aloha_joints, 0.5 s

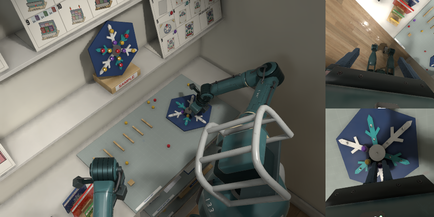R joints 56 107 -94 108 76 -39 37, 276 -575 36, 24 -13 -96, -47 -88 0, 15. L joints 112 32 -77 99 -67 110 -107, 401 115 388, 0 0 -100, 0 -100 0, 110. Torso joints 365. Base. Camera 139 481 1354, 18 -61 -77, -96 -27 -1
[1.953, 0.558, -1.349, 1.723, -1.163, 1.921, -1.865, 1.00, 0.974, 1.873, -1.634, 1.882, 1.333, -0.680, 0.648, 0.14, 0.365, 0.000, 0.000, 0.000]

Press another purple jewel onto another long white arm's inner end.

[1.953, 0.558, -1.349, 1.723, -1.163, 1.922, -1.865, 1.00, 0.973, 1.874, -1.633, 1.885, 1.332, -0.682, 0.650, 0.26, 0.365, 0.000, 0.000, 0.000]
